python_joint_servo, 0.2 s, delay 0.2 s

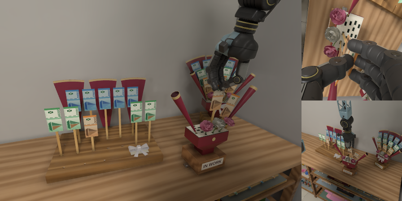R joints 39 40 9 127 62 3 -103, 561 -265 358, 26 -1 -97, 96 14 26, 0, tips 0 -8 174, 30 1 175, 0 12 178, -30 5 176. Torso joints 822. Base. Camera 188 232 490, 82 -47 -33, -49 -87 3
arm.servo_j([0.688, 0.690, 0.156, 2.211, 1.079, 0.044, -1.790])
arm.gripper.move(0.000)
arm.move_thumb(0.000, -0.008, 0.174)
arm.move_index(0.030, 0.001, 0.175)
arm.move_middle(0.000, 0.012, 0.178)
arm.move_ring(-0.030, 0.005, 0.176)
torso.move(0.822)
base.move(0.000, 0.000, 0.000)

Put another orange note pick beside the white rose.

arm.servo_j([0.846, 0.736, 0.335, 2.229, 1.049, -0.081, -1.813])
arm.move_thumb(0.000, 0.000, 0.171)
arm.move_middle(0.000, -0.004, 0.171)
arm.move_ring(-0.030, 0.002, 0.175)
